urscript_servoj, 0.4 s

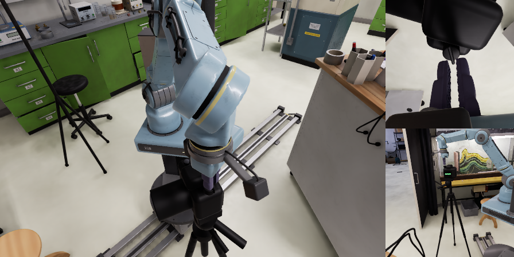R joints -43 30 -23 70 -19 99 108, 541 277 1221, 0 0 -100, -89 45 0, 8. Torso joints 575. Base. Camera 772 310 1565, -72 -18 -67, -20 98 -6
servoj([-0.7569, 0.5284, -0.4037, 1.2154, -0.3319, 1.7302, 1.8809])
rq_move(227)
set_torso([0.575])
set_base([0.000, 0.000, 0.0000])

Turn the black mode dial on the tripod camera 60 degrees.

servoj([-0.8026, 0.4872, -0.4049, 1.1598, -0.4050, 1.8565, 1.8791])
rq_move(78)
